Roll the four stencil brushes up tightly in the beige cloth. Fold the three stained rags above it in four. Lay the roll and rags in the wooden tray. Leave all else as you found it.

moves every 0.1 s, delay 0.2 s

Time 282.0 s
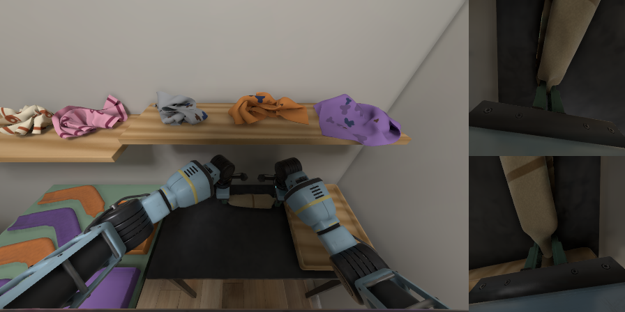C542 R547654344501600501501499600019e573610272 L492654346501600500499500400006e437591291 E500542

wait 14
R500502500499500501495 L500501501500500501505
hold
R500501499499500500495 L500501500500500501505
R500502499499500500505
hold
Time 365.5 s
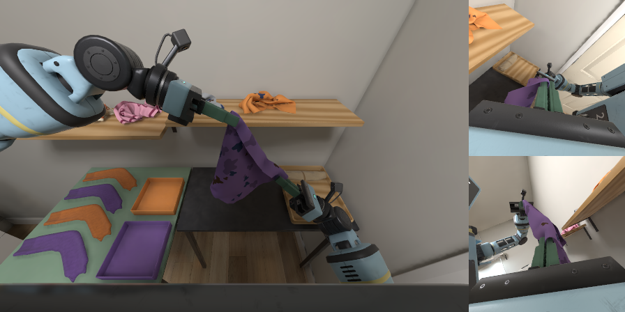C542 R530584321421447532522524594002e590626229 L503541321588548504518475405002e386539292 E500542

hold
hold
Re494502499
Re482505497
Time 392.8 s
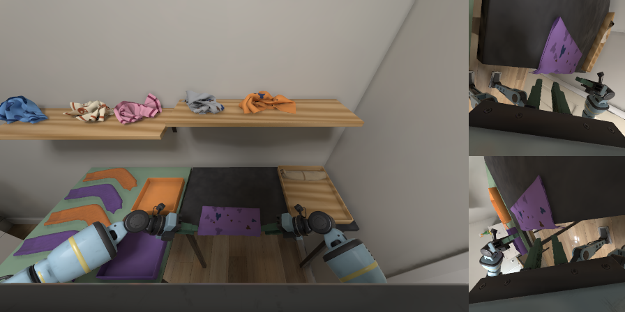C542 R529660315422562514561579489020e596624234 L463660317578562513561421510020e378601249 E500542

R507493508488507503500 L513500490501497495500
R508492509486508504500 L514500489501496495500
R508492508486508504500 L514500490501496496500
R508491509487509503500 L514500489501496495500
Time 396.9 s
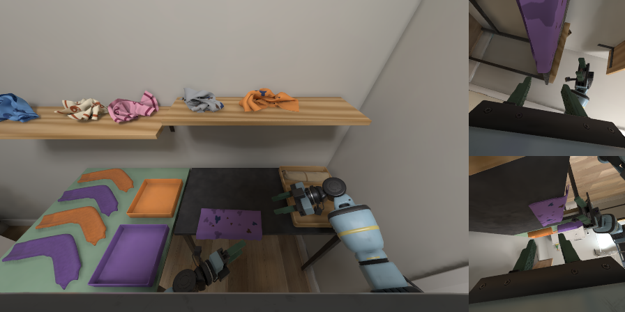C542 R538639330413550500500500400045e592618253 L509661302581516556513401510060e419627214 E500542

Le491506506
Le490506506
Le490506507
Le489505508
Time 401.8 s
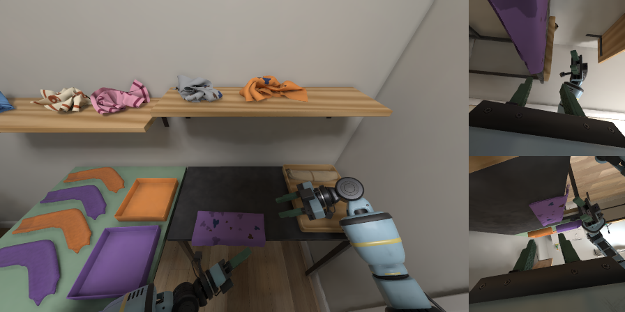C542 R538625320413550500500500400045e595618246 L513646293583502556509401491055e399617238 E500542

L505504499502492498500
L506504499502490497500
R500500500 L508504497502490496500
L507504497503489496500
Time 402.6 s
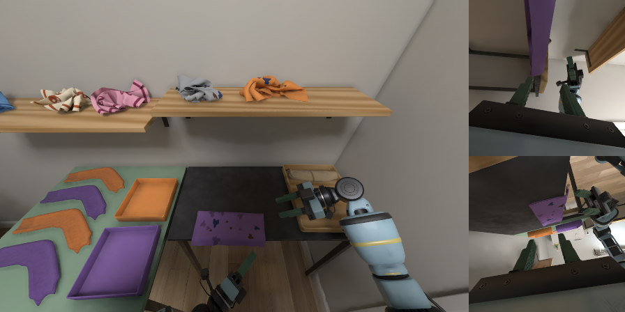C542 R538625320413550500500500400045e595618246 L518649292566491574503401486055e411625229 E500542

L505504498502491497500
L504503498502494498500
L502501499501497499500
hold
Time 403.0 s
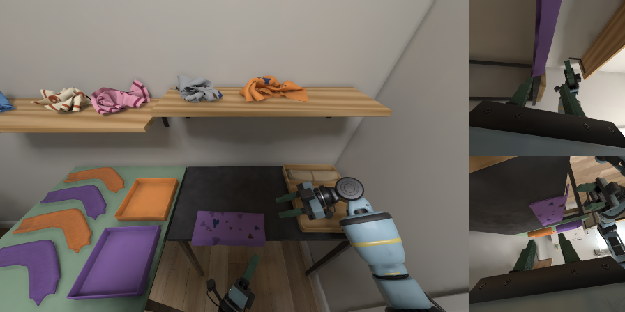C542 R538625320413550500500500400045e595618246 L520650291554485583500402482055e422628224 E500542

hold
hold
L501502502502499500500
L501504504505498499500
L502505507507497499500
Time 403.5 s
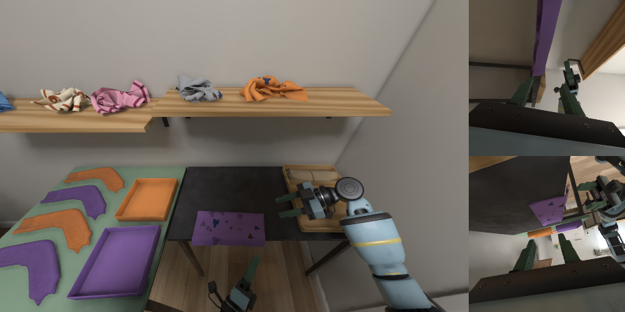C542 R538625320413550500500500400045e595618246 L520650291553485583500402482055e423628223 E500542

L501507508509496499500
L502507509511496499500
L502507508511496499500
L502506506508496499500
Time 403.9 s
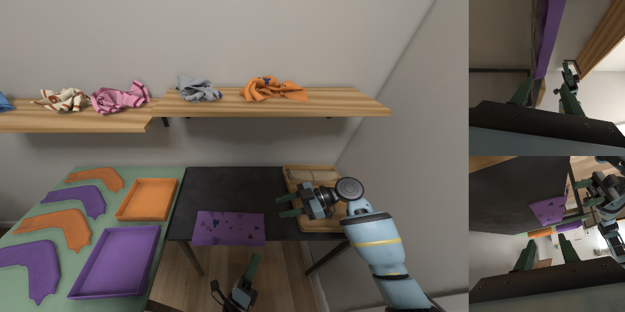C542 R538625320413550500500500400045e595618246 L521653294548474583500405470055e432629229 E500542

L501504504505497499500
L500502502503499500500
L500501501501500500500
hold
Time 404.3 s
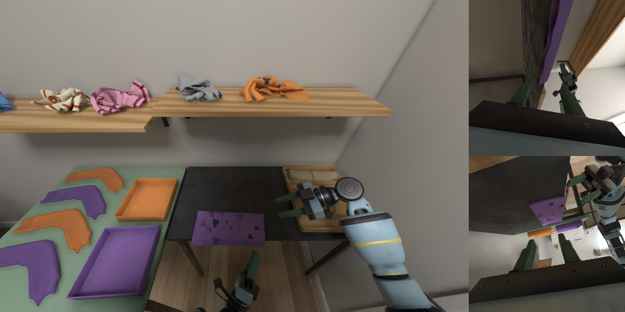C542 R538626320413550500500500400045e595618246 L522655296544464582500408460055e438629231 E500542

hold
L501499502
L502498504
L503497506
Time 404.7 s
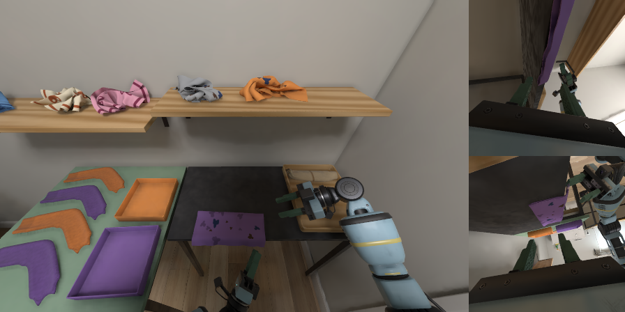C542 R538626320413550500500500400045e595618246 L522655296544463582500409459055e439628231 E500542

L504497508
L504496509
L504496508
L504497506
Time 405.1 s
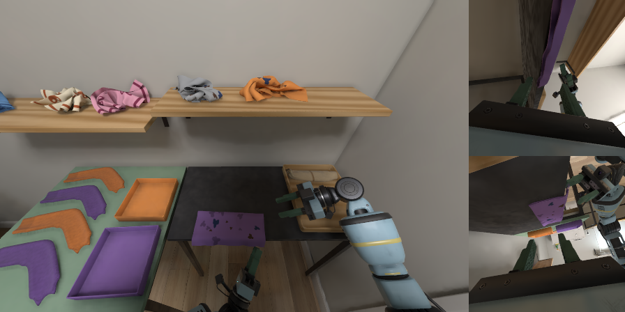C542 R538626320413550500500500400045e595618246 L523654299544463582500409459055e440628233 E500542

L503498505
hold
hold
hold
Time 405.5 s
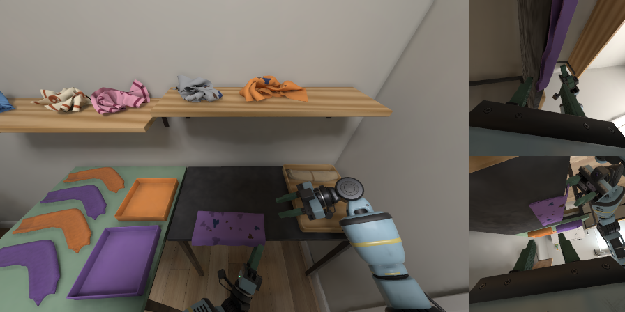C542 R538626320413550500500500400045e595618246 L525653302544463582500409459055e441628234 E500542

L500500500500500500495
hold
L500500500500500500495
hold
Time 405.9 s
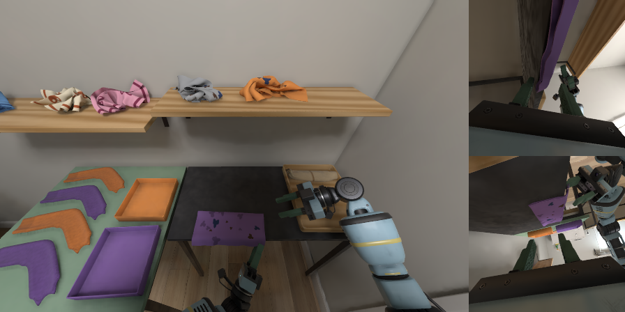C542 R538626320413550500500500400045e595618246 L525653302544464582500409459050e441628234 E500542

L500500500500500500495
hold
L500500500500500500495
hold
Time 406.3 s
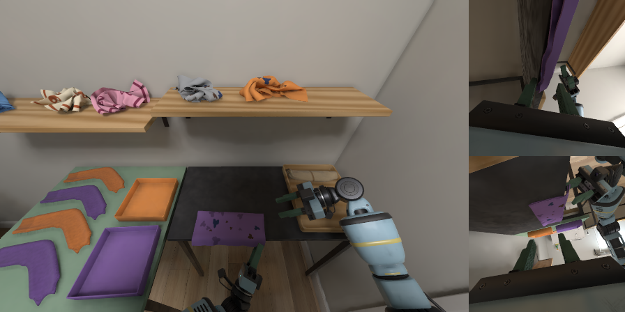C542 R538626320413550500500500400045e595618246 L525652302544464582500409459040e441628234 E500542

L500500500500500500495
hold
L500500500500500500495
hold
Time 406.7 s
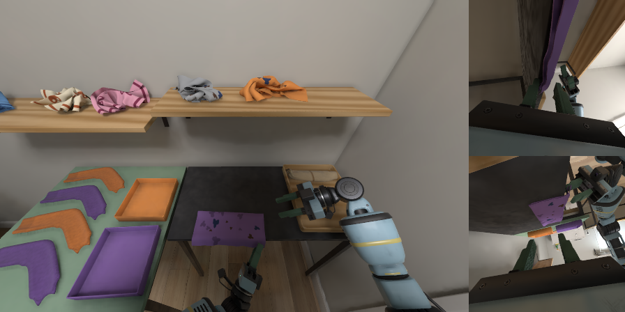C542 R538626320413550500500500400045e595618246 L525652302544464582500409459030e441628234 E500542

L500500500500500500495
hold
L500500500500500500495
hold
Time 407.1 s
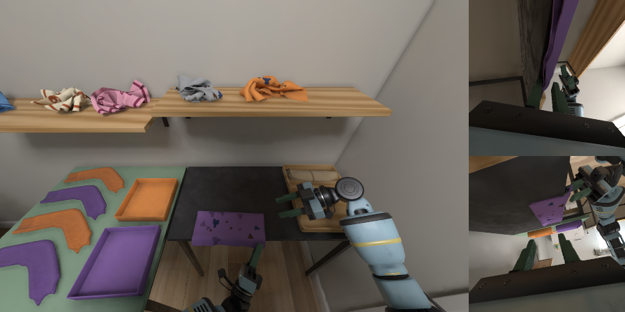C542 R538626320413550500500500400045e595618246 L525652302544464582500409459020e441628234 E500542

L500500500500500500495
hold
L500500500500500500497
hold
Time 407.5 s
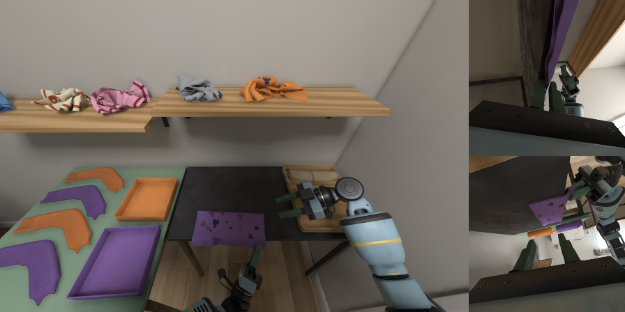C542 R538626320413550500500500400045e595618246 L525652302544464582500409459010e441628234 E500542

L500500500500500500497
hold
hold
L500500500500500500505
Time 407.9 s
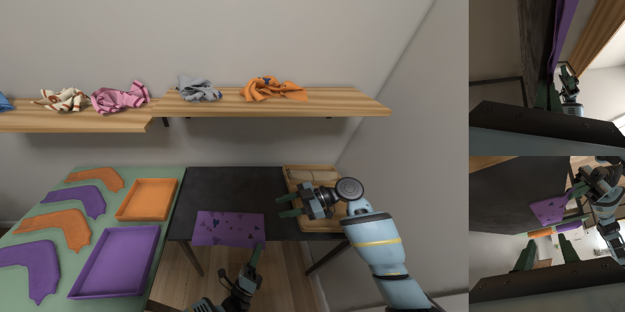C542 R538626320413550500500500400045e595618246 L525652302544463582500409459003e441628234 E500542

hold
hold
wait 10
L500497501498500500500
L499492501494500500500
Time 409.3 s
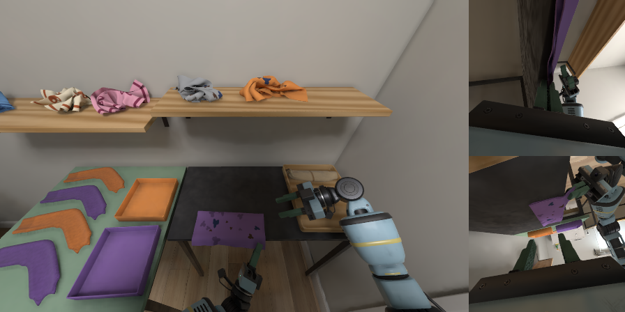C542 R538626320413550500500500400045e595618246 L525652302544463582500409459003e441628234 E500542

L499487502491499500500e481502492
L499483502489500500500e481501489
L498482503488500500500e484501485
L496482505488499500500
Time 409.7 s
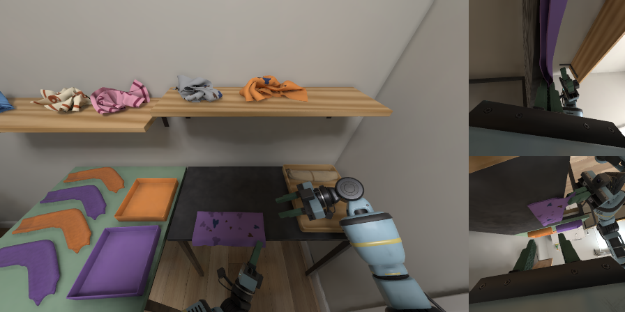C542 R538625320413550500500500400045e595618246 L525648302544472585500405469003e436628232 E500542

L496484507488498500500
L495484509488497500500
L494485510488497499500
L493485511488497499500
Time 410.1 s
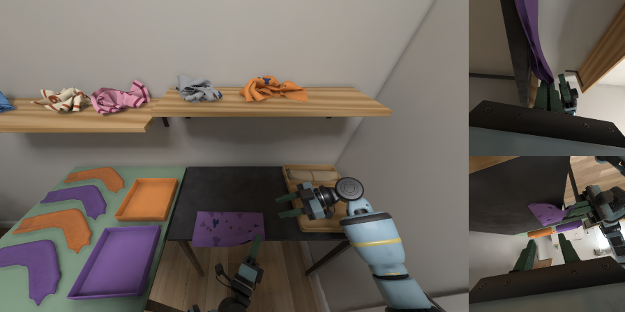C542 R538626320413550500500500400045e595618246 L522640306542491590501401489003e432629222 E500542

L493485512489497500500
L492486513489497500500e510500490
L491488515488496500500
L490488517488496501500
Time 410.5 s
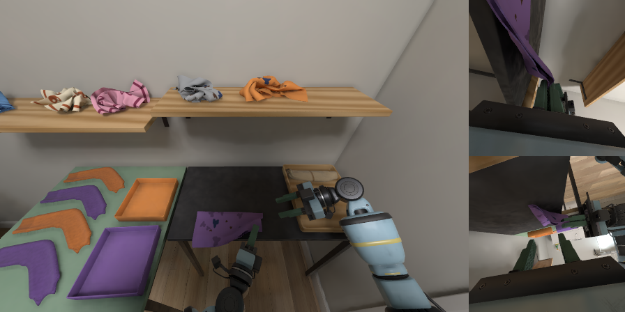C542 R538626320413550500500500400045e595618246 L519634310538504592500400505003e435629215 E500542

L490489518488497501500
L490491518488497501500
L492492515490497501500
L494494510493498501500
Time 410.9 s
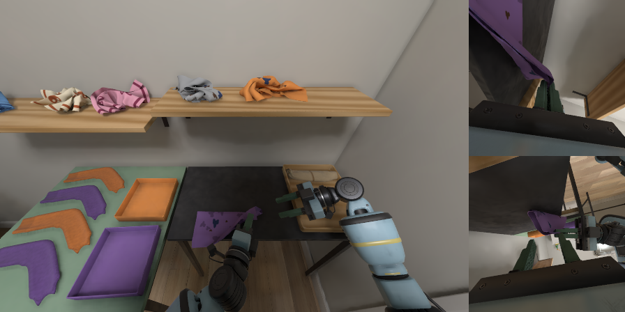C542 R538626320413550500500500400045e595618246 L515629319533523592500403524003e436629221 E500542

L497497505
L499499502499500500500
hold
hold
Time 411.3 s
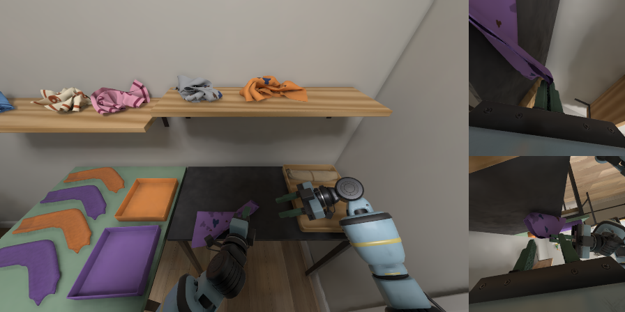C542 R538626320413550500500500400045e595618246 L513627322531529590501405530003e437629225 E500542

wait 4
R498500503500497499500
R495501506500494499500
R492502510501490498500
R491503512501487497500
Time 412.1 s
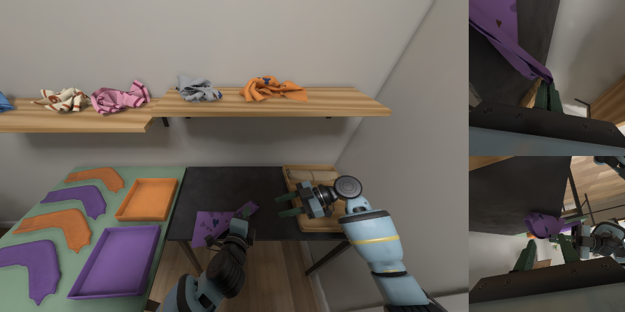C542 R537626322414550497504500400045e594617249 L513627322531529590500405531003e436629225 E500542

R491502514501486497500
R490502514501486497500
R490502514501486497500
R490502513501487497500e490479532
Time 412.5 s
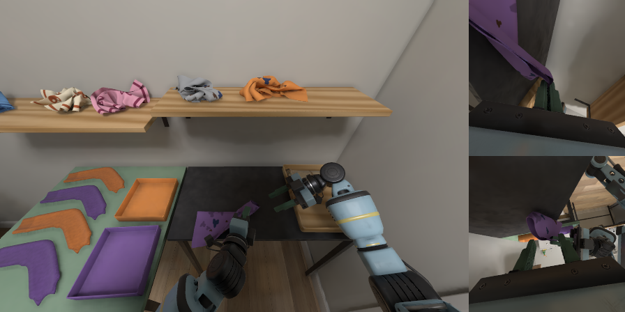C542 R534627326418554482522501402045e592613259 L513627322531529590500405531003e437629225 E500542

R490502513501487497500e492476531
R491502513501487497500
R491504510501488497500
R489505506501490497500 L500500500
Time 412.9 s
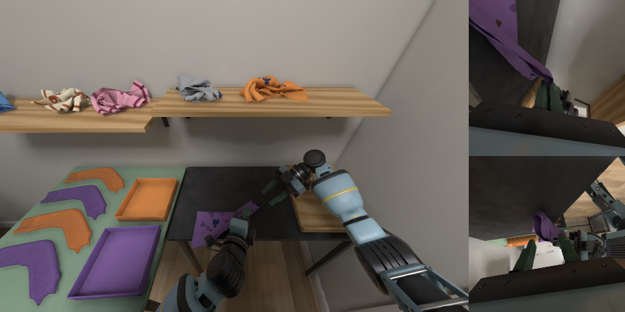C542 R529628332425557466542500409045e587604274 L513627322531529590500405531003e437629225 E500542

R487507502501494498500
R486509498
R488509496
R492506496
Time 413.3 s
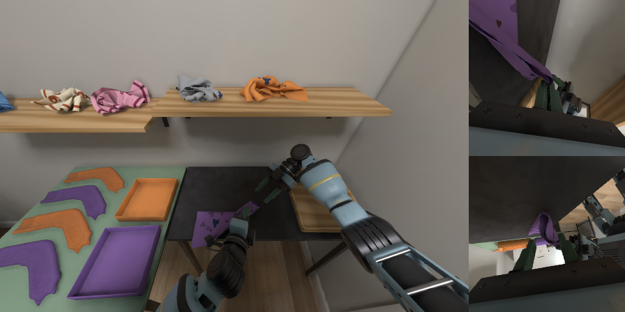C542 R524630334432560458553500415045e580597282 L513627322531529590500405531003e437629225 E500542

R496502498
R498501499
hold
hold
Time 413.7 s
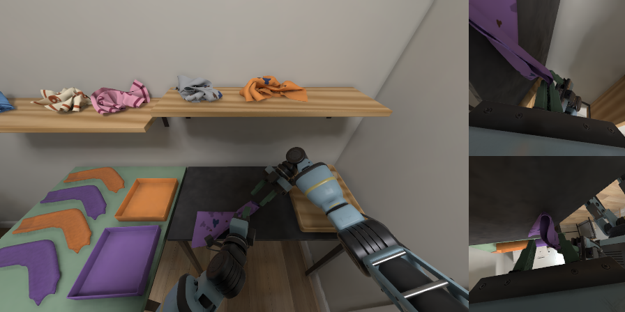C542 R521632333432560458553500415045e578599281 L513627322531529590500405531003e437629225 E500542

R497499499
R493499497
R489501495
R487504494
R487507493
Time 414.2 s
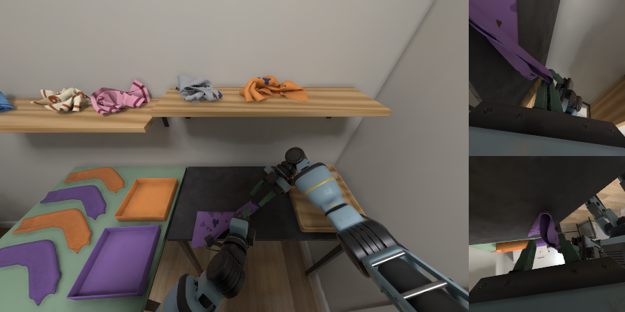C542 R520632333432560458553500415045e577599281 L513627322531529590500405531003e436629225 E500542

R488509493
R491508494
R493506496
R496503498
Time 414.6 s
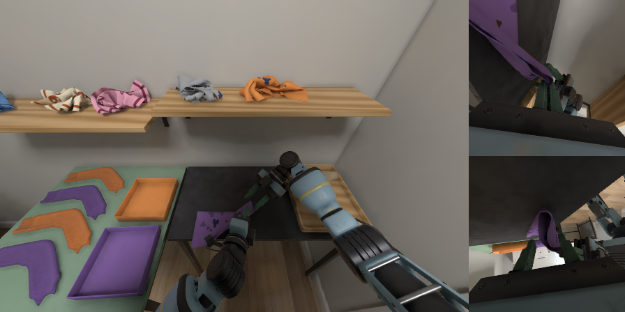C542 R514635329432560458553500415045e575603279 L513627322531529590500405531003e437629225 E500542

hold
hold
R501501500500500500495
hold
